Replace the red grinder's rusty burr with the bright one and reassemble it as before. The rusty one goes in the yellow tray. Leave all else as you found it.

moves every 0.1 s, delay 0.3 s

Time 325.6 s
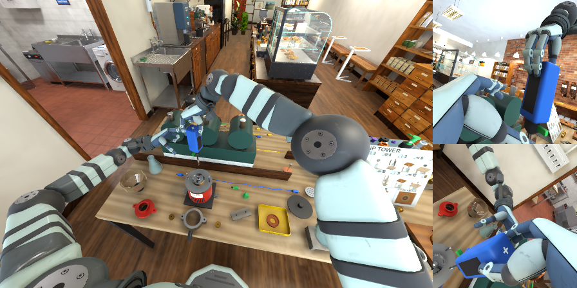C546 R479588351502600498404503527035t520512604i519561605m505558604r492532549e539539283 L463604355591521465459545420078t513511603i517411604m504431603r491466555e389594283 E510545

Li500497499m500502494
Lm500500495
hold
hold
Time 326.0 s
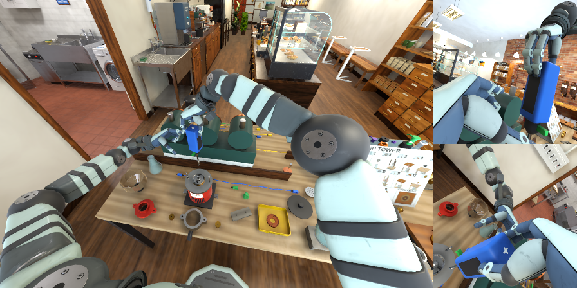C546 R479588351502600498404503527035t520512604i519561605m505558604r492532549e539539283 L463604355591521465459545420060t512511603i512414605m505464567r491466555e389594283 E510545

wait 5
L502499498t500497501i500501500
L505500496t500495502i500502501
L509501494500499500500t500490503i500505502m500500499
L516503491501498500500t500497501i500501500
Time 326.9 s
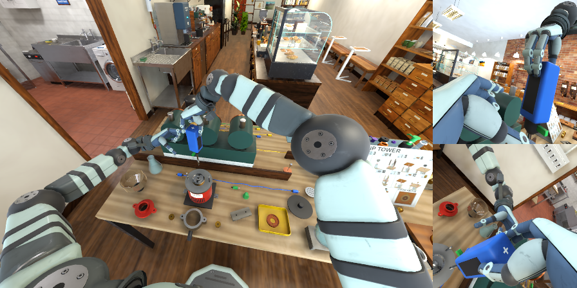C546 R479588351502600498404503527035t520512604i519561605m505558604r492532549e539539283 L463604355591521465459545420061t513511603i513412604m505463563r491466555e389594283 E510545

L523505487501497499500e500508497
L526506485501497499500e500509496
L525506486501496500500
L520503490501497500500
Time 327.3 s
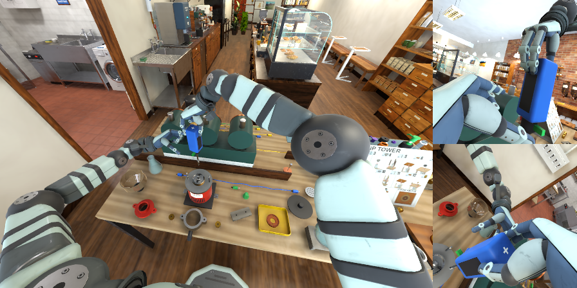C546 R479588351502600498404503527035t520512604i519561605m505558604r492532549e539539283 L466605353592521466460545420051t513504605i513418606m505463562r491466555e389594282 E510545

L513503493
L507501495i500496499
Li500496499
Li500496499
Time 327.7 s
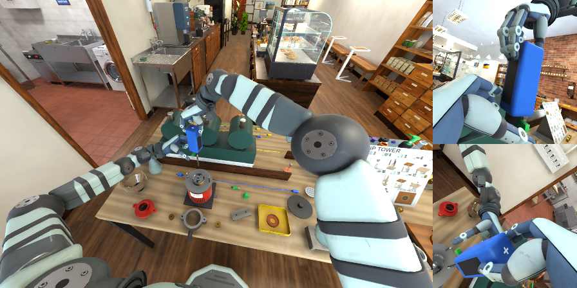C546 R479588351502600498404503527035t521512604i519561605m505558604r492532549e539539283 L475607349593520471465546419052t513506605i513419606m505463562r491466555e388596281 E510545

Li500498499
Li500499499
Li500500499
Lt500499500
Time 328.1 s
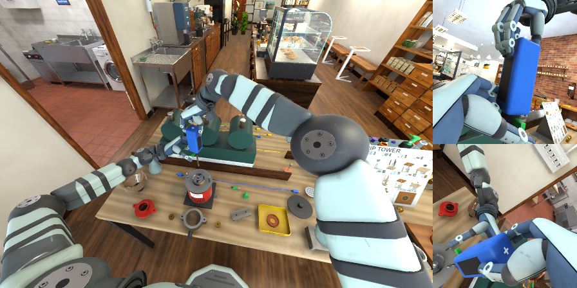C546 R479588351502600498404503527035t521512604i519561605m505558604r492532549e539539283 L477608348594520471465546419054t513506605i513415605m505463562r491466555e388597281 E510545

L501499500t500496500
Lt500493500
L502499500t500490500
Lt500490499
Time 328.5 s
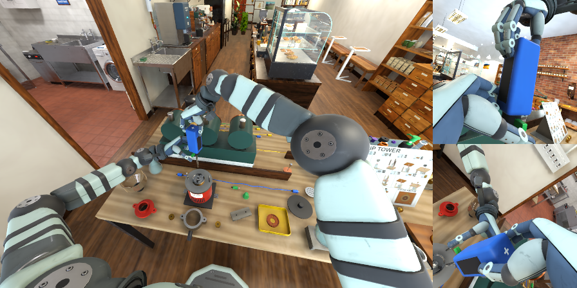C546 R479588351502600498404503527035t521512604i519561605m505558604r492532549e539539283 L477608348594520471465546419053t513505605i512417606m505463562r491466555e388597281 E510545

Lt500501500i500499500
Lt500496501i500508502m500500499r500500499
Lt501489501i501517503m500500497r500500497
R501498498500500501500 Lt501481499i501520502
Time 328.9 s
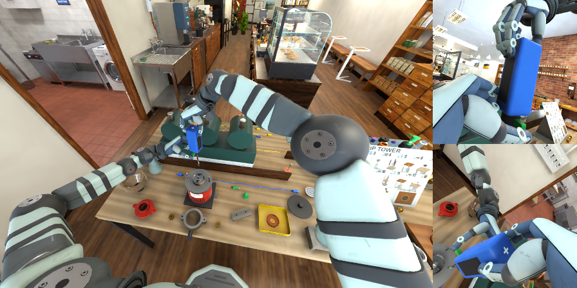C546 R479588351502600498404503527035t521512604i519561605m505558604r492532549e539539283 L477608348593520471465546419045t512497605i512417605m505463562r491466555e389597282 E510545

Lt500481499i501516501m500500497
Li501513500m500500497r500500498
R502498498 Lt499485498i501512499r500500498
Lt500485498i501512499m500500497r500500498
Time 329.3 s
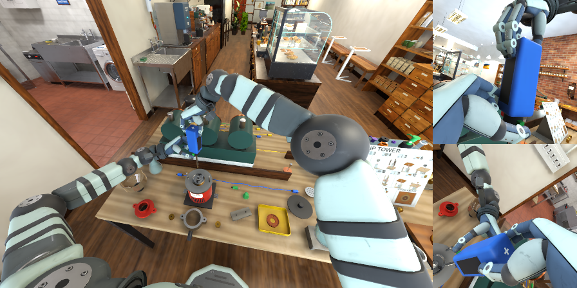C546 R479588351502600498404503527035t521512604i519561605m505558604r492532549e539539283 L477608349593520471465546419034t514492605i512427608m505463560r491466553e389597282 E510545

Lt500484497i501512498r500500498
Lt501482496i502514497m500500498r500499498
Lt501481496i502516497m500500498r500499498
Lt501479496i502518497r500499498
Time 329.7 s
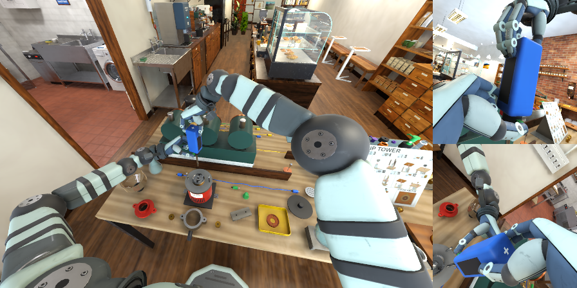C546 R479588351502600497404502527035t520512604i519561605m505558604r492532549e539540283 L477608349593520471464546419029t513489605i512431607m505463556r491466551e389597282 E510545

hold
Li502519497m500499499r500499499
hold
hold
